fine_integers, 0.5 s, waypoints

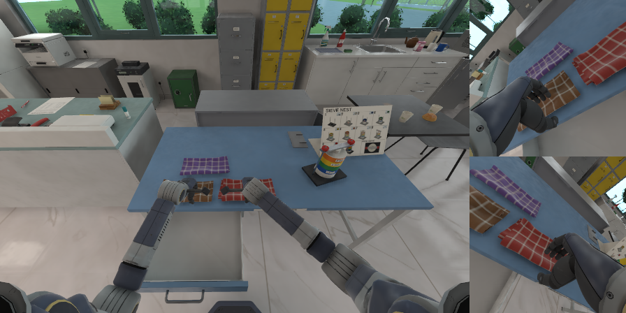R 554 -56 893, 4 1 -100, 100 0 4, 45, tips 15 17 124, 21 77 125, 4 77 125, -13 77 122, -28 79 110. L 549 183 894, 3 0 -100, -100 -1 -3, 45, tips 15 -17 124, 21 -77 125, 4 -77 125, -13 -77 121, -27 -80 109. Base. Head 0 44. Camera 116 -7 1562, 72 0 -70, 0 -100 0
55411,-5639,89284,22101,22026,449,4462,1463,1712,12436,2093,7665,12513,381,7683,12518,-1267,7723,12151,-2777,7919,10961,54906,18285,89389,-22216,21909,-324,4509,1507,-1685,12425,2076,-7697,12523,415,-7691,12488,-1257,-7745,12142,-2737,-7960,10933,0,0,0,2,7691

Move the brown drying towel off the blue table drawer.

55411,-5239,89284,22172,22075,248,4428,1475,1704,12437,2086,7643,12511,387,7645,12511,-1263,7718,12153,-2768,7915,10957,54905,18685,89389,-22251,21938,-377,4413,1471,-1740,12425,2072,-7619,12521,418,-7695,12484,-1253,-7670,12143,-2747,-7883,10931,218,12721,0,7,7731
